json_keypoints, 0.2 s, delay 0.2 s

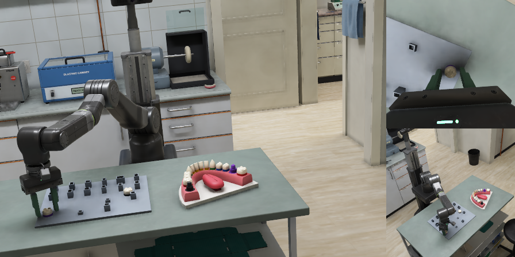R 736 -304 906, 0 0 -100, 47 -88 0, 45. Base. Camera 2191 44 1567, -95 7 -30, 10 99 -8
{"arm": {"points": [736.7, -304.8, 1026.1, 721.2, -275.8, 906.3, 751.4, -333.0, 906.0]}, "base": [0.0, 0.0, 0.000]}

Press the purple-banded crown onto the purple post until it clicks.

{"arm": {"points": [736.2, -304.9, 1021.9, 730.1, -293.7, 902.0, 741.6, -315.5, 901.8]}, "base": [0.1, 0.0, 0.000]}
